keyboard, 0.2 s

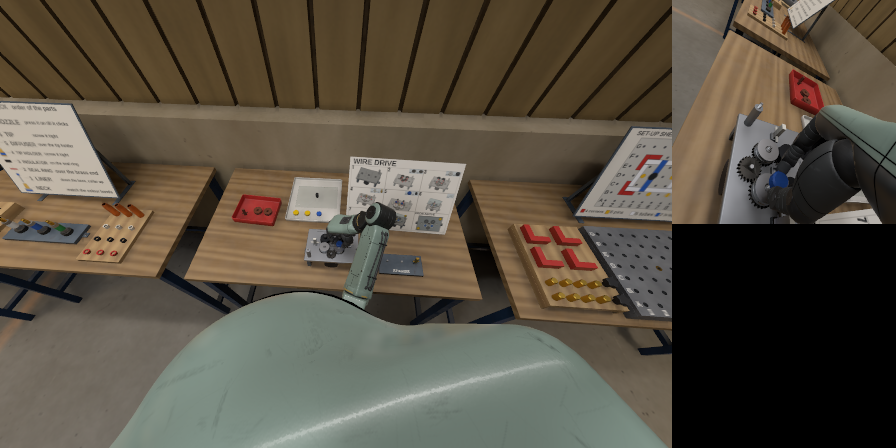R 13 757 422, 0 100 0, -88 0 48, 8, tips 19 37 148, 21 74 150, 8 54 76, -14 52 68. Base. Head -26 56. Camera 888, 0 83 56, 100 0 0

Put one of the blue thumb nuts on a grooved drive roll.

> f5 q9 x8
